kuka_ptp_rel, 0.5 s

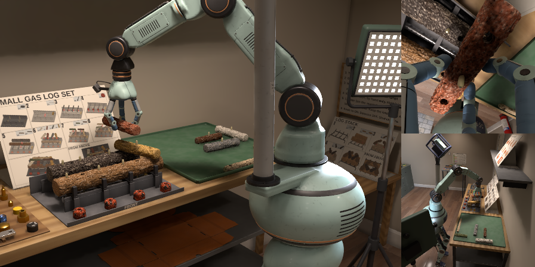R joints -35 33 86 -4 58 121, 459 312 191, 0 -1 -100, 9 -100 1, 41, tips 0 -33 147, 22 15 145, -22 15 145. Torso joints 317. Base. Camera -848 1095 636, 73 -62 -30, -64 -77 3

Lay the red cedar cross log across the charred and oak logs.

PTP_REL {A1 -10.93, A2 9.36, A3 -12.86, A4 -0.50, A5 4.09, A6 10.96}
GRIP(26.6)
